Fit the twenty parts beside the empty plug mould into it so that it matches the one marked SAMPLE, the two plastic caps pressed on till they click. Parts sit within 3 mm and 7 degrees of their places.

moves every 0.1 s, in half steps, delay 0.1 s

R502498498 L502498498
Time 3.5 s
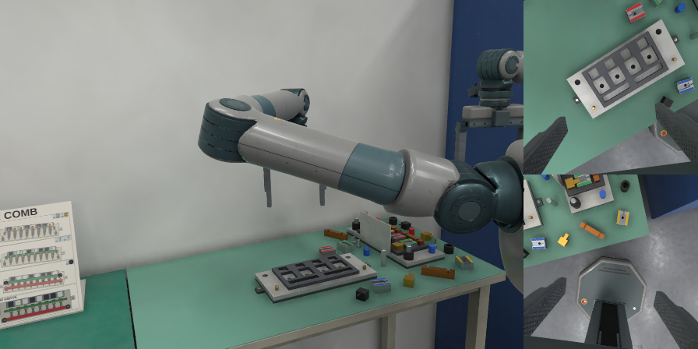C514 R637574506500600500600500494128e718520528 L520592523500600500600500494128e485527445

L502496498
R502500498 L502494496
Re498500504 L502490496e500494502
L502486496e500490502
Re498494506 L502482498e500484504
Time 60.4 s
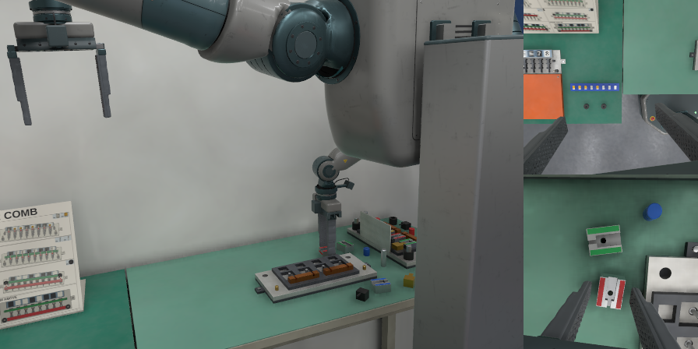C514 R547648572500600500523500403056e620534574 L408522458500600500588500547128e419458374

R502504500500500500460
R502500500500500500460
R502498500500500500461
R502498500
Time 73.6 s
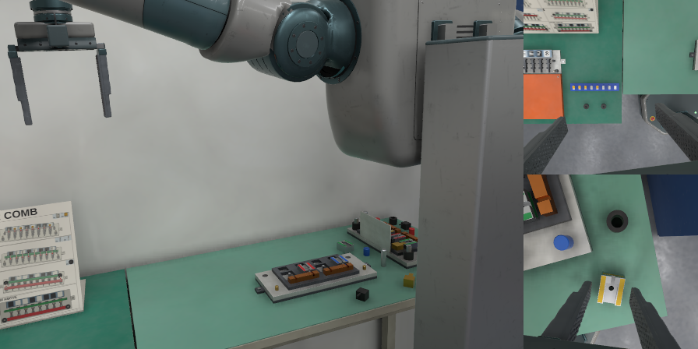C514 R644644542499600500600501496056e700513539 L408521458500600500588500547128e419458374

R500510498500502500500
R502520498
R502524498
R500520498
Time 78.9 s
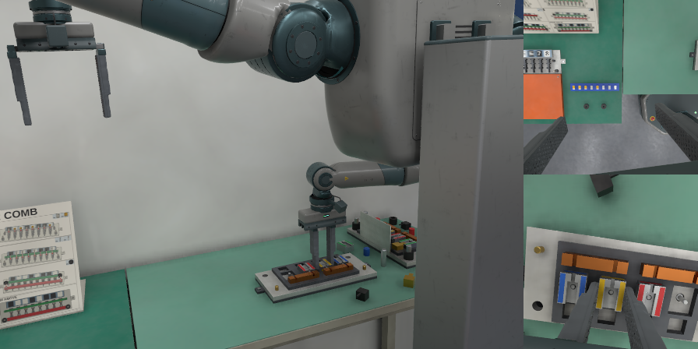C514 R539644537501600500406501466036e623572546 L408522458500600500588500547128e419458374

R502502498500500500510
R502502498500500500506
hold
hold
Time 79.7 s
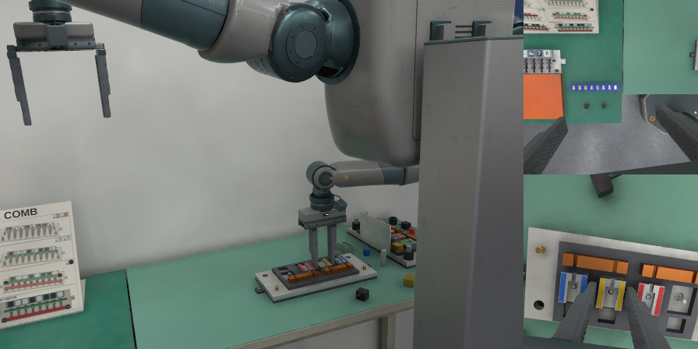C514 R539642537501600500406501466042e624572547 L408522458500600500588500547128e419458374

R553450592500490500514
R568466617500488500500
R575484629500488500500
R577498635500488502500
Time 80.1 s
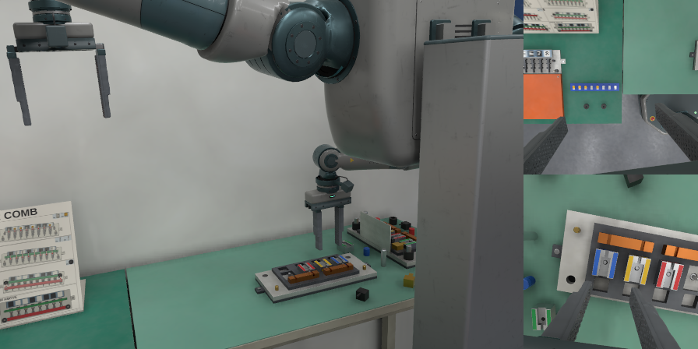C514 R548632554501600501408501461056e635560556 L408522458500600500588500547128e419458374

R575516629500488502500
R567536619500488500500
R553550592500490500500
R534558555
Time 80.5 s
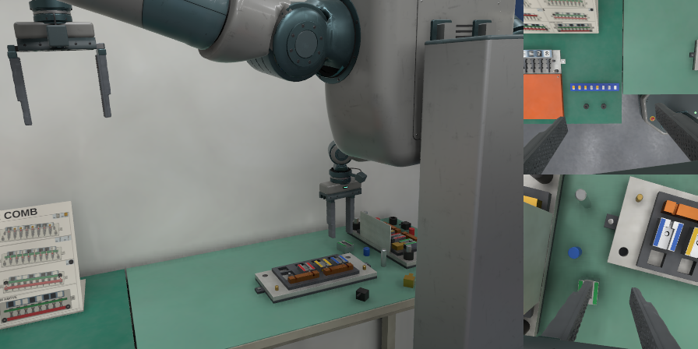C514 R561636576500600500411500454056e643554558 L408521458500600500588500547128e419458374

R517548527
R508530506502498500500
hold
hold
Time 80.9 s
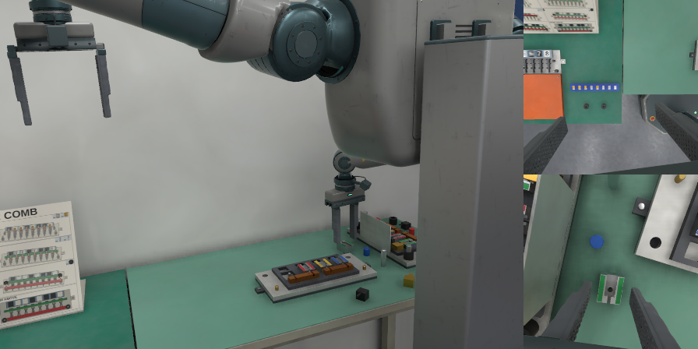C514 R564644581500600500412500452056e643555557 L408522458500600500588500547128e419458374

R502498500
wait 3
R502498500
hold
hold
R502510500
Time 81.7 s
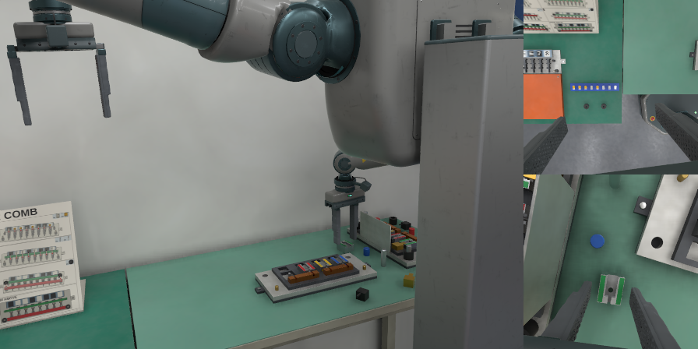C514 R564644581500600500412500452056e643556557 L408522458500600500588500547128e419458374

R502520500
R502526498
R502520498
R502512500
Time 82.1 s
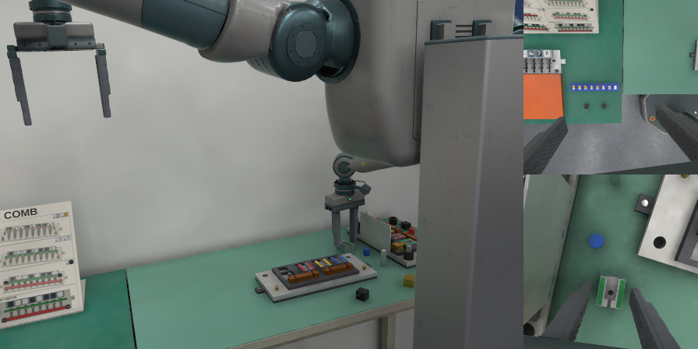C514 R564648581500600500412500452056e642557557 L408522458500600500588500547128e419458374

R504506500500500502460
R504502500500500502460
R504500498500500500460
R502498498500500500490
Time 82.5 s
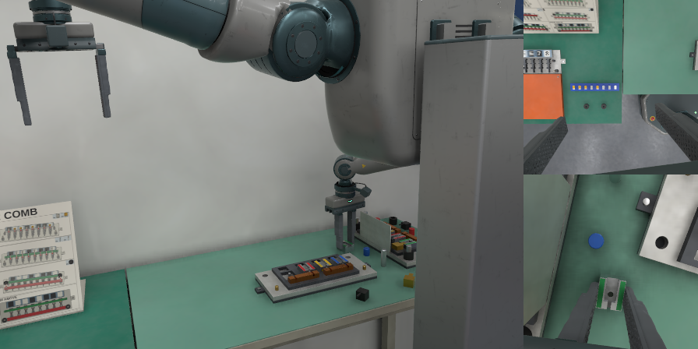C514 R564649581500600500412500452035e642557556 L408522458500600500588500547128e419458374

R502494498500498500490
R498476494500490500490
R492454490500476500500
R481442477500454500500
R469442465500436500500
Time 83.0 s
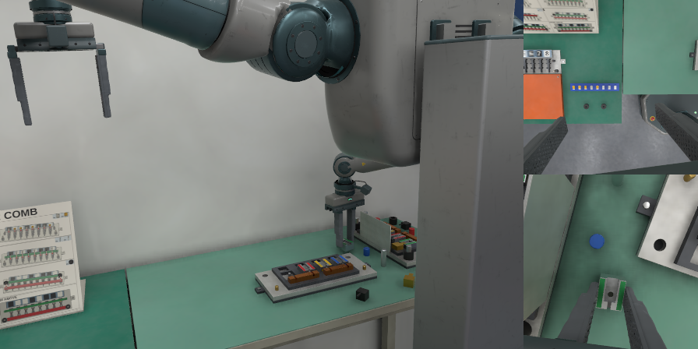C514 R563644580500600500417500444036e642555558 L408521458500600500588500547128e419458374

R460454452500422500500
R452464446500416500500
R450474442500412500500
R448480442500408500500
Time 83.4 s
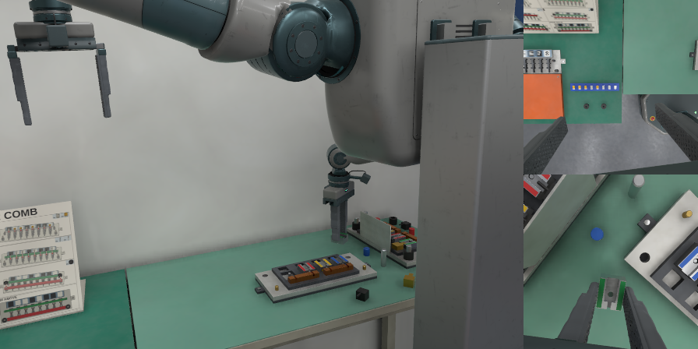C514 R557637573500600501446501416036e639552561 L408522458500600500588500547128e419458374

R448486440498406500500
R448490440498404500500
R448492440500404500500
R448494440500402500500
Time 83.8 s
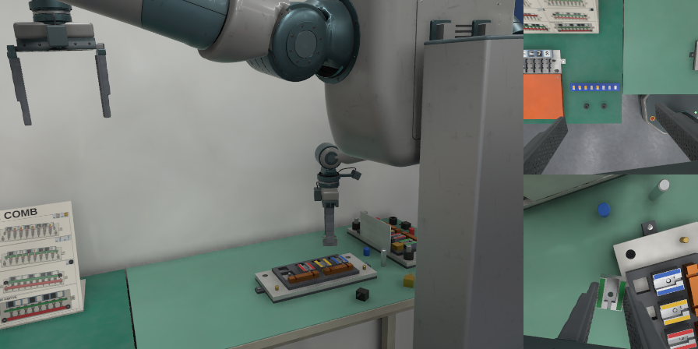C514 R547635563500600500500500400036e630551564 L408522458500600500588500547128e419458374

R446494440500402500500e431484515
R446494440498402500500e429482515
R448496440498402500500e428482511
R448496440500404500500e426484507
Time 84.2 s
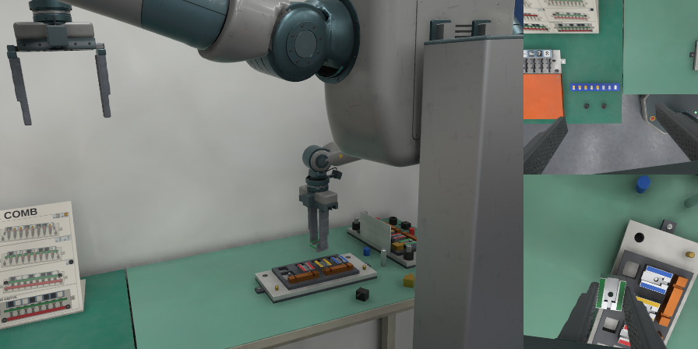C514 R536635552500600500562500422036e616548567 L408522458500600500588500547128e419458374

R448496440500406500500
R448496440500406500500
R448496440500408500500
R448498440500412500500
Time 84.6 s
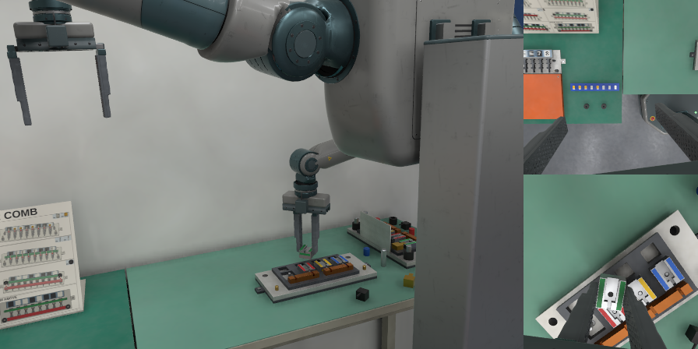C514 R526635541500600500595500469036e603545567 L408522458500600500588500547128e419458374

R446498442500416500500
R450502442500420500500
R460510452500436500500
R473518465500456502500
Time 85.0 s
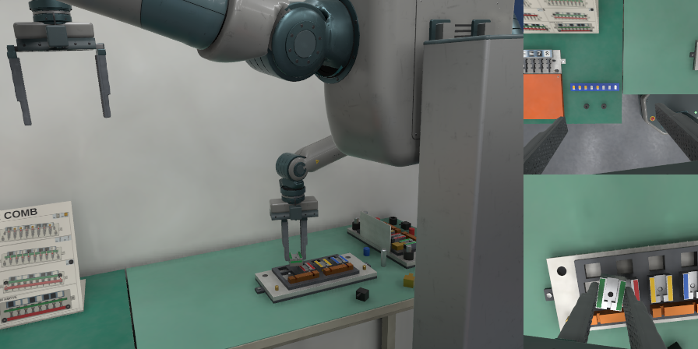C514 R518635533500600501599500514036e592543566 L408522458500600500588500547128e419458374

R487516481500476502500
hold
hold
hold
